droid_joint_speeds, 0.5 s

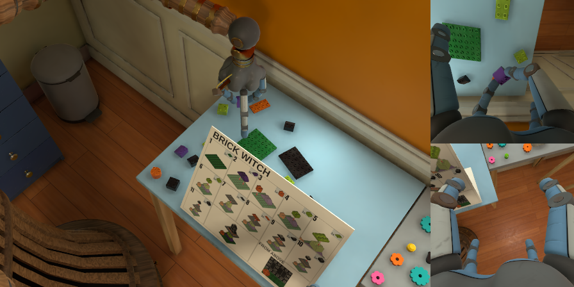R joints 26 16 0 122 19 -112 101, 645 -415 237, 49 9 -87, -36 -89 -29, 195, tips 0 -110 179, 109 0 179, 0 109 179, -109 0 179. L joints 52 71 -101 91 70 -80 32, 698 307 96, 0 0 -100, -98 18 0, 25, tips 0 20 178, 131 0 169, 0 -24 178, -131 0 169. Torso joints 424. Base. Camera 460 -469 1198, 10 50 -86, 97 -22 -2

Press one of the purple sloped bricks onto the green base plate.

[0.00, 0.00, 0.00, 0.01, 0.00, 0.00, 0.00, 0.00, 0.000, 0.000, 0.000, 0.000, 0.000, 0.000, 0.000, 0.000, 0.000, 0.000, 0.000, 0.000, -0.49, -0.18, 0.19, -0.31, -0.14, -0.07, 1.32, 0.95, 0.000, 0.000, 0.000, -0.021, 0.000, 0.012, 0.000, 0.000, 0.000, 0.021, 0.000, 0.012, 0.000, 0.000, 0.000, 0.000]
